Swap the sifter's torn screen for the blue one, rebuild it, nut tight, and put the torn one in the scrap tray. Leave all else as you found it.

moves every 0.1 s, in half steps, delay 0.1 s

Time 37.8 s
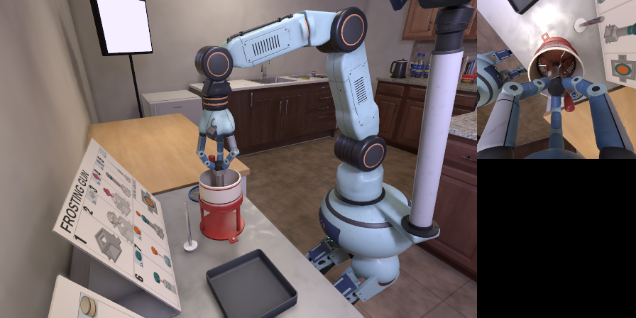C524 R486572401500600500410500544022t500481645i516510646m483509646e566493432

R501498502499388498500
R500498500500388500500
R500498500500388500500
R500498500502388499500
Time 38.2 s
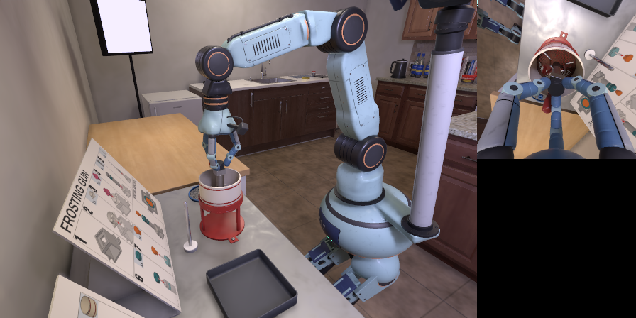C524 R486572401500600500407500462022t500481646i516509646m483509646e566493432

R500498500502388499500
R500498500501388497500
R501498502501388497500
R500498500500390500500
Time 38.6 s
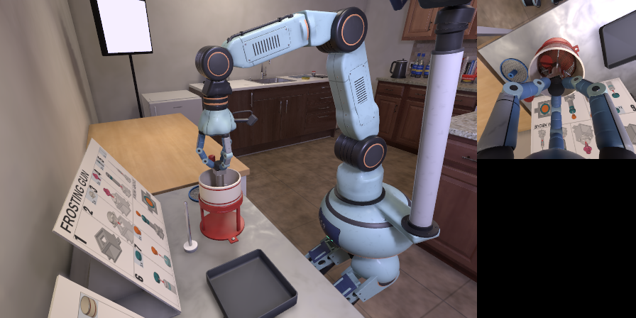C524 R486572401500600500466500406022t500481646i516509646m483509646e566493432

R500498500500388500500
R500498500500388500500i486490492m516494492
R500498500502388499500
R500498500502388499500
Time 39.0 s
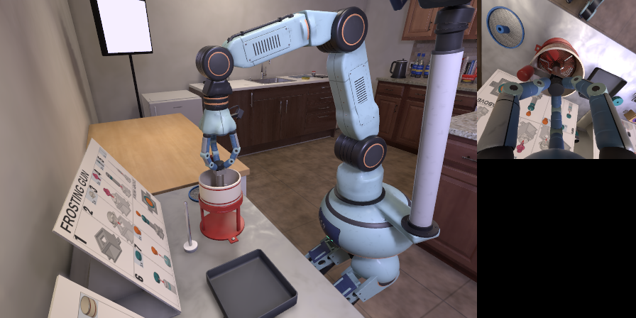C524 R486572401500600500546500411022t500481646i516509646m483509646e566493432

R500498500499388498500
R500498500499388498500
R500498500500388500500
R500498500500396500500
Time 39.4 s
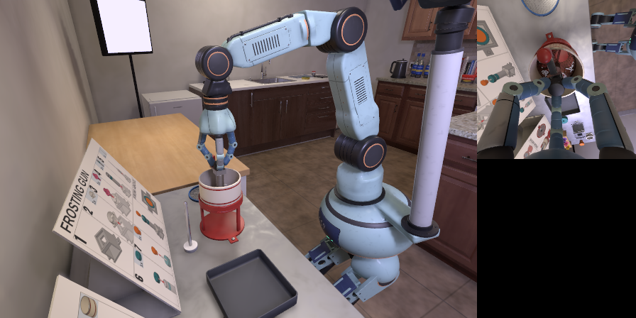C524 R486572401500600500597500475022t500481645i516509646m484509646e566493432

R500498500500434500500
hold
R500498500500496500500
hold
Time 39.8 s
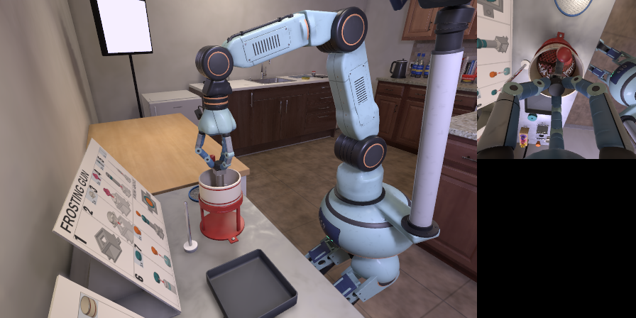C524 R486572401500600500599500514022t500481645i516509646m484510646e566493432

hold
Rt500508497i489492494m512495494
Rt500503499i496497498m504498498
Rt500499500i501501500m499501500
Rt500497500i503502500m497502500
Rt500495500i504502500m496502500
R500500500
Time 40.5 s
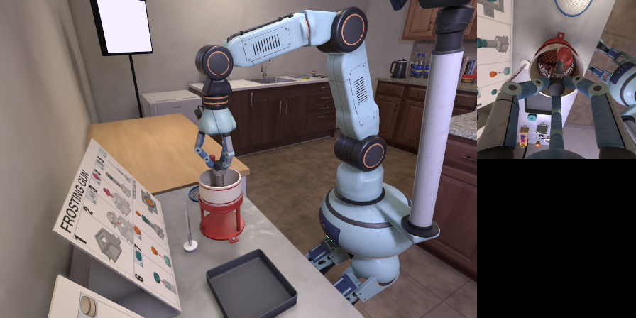C524 R486572401500600500599500515027t500479646i518511647m481511646e566493432

Rt500498500i503502500m497502500
Rt500499500i502501500
R500500500500508500500i502501500
R500496500500546500500t500499500
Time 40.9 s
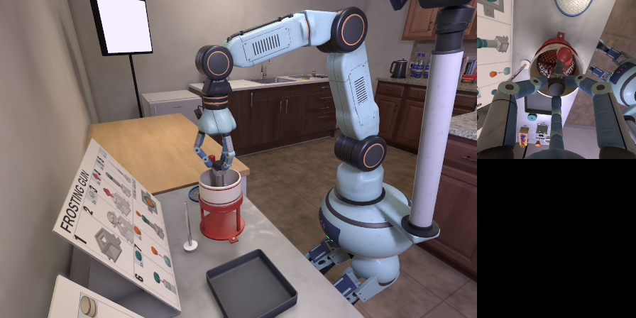C524 R486571401500600500599500515034t500475646i522513646m478513646e566493432

R500492500500588500500
R500492500501608502500
R500496500501612502500
R500500500500612500500
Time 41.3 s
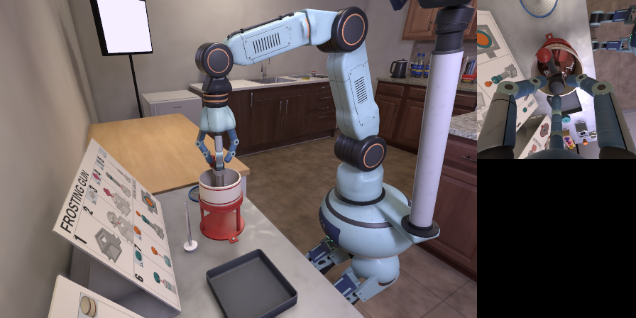C524 R486570401500600500588500452036t500474646i523513647m478513646e566493432

R500502500500612500500
R500502500500612500500
R500500500501612502500
R500500500501612502500
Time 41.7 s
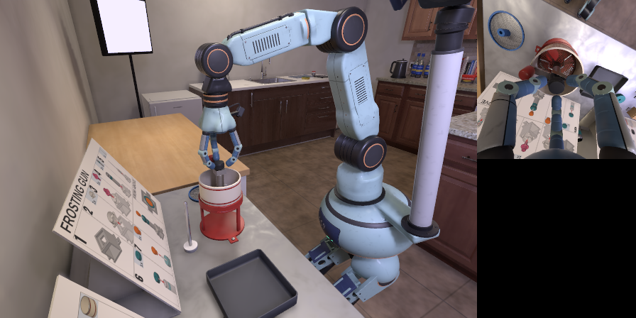C524 R486570401500600500523500403036t500474646i523513647m478513646e566493432

R500500500498612501500
R500500500498612501500
R500500500500610500500
R500500500500610500500
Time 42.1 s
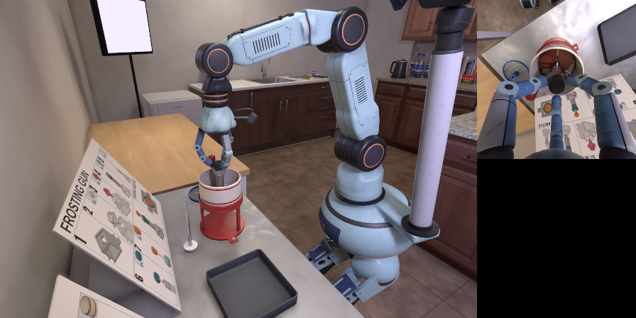C524 R486570401500600500443500418036t500474646i523513647m478513646e566493432

R500500500501612502500
R500500500501612502500
R500500500498612501500
R500500500498610501500
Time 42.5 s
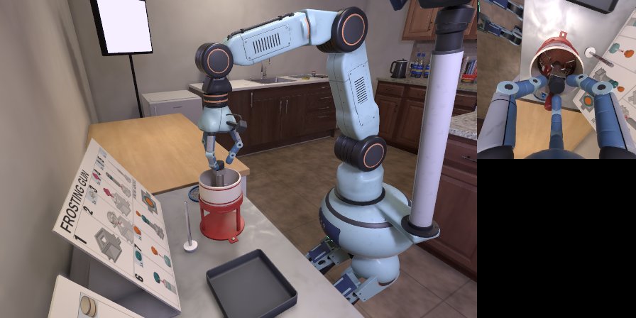C524 R486570401500600500401500487036t500474646i523513647m478513646e566493432

R500500500501610502500
R500500500501612502500
R500500500500612500500
R500500500498612501500
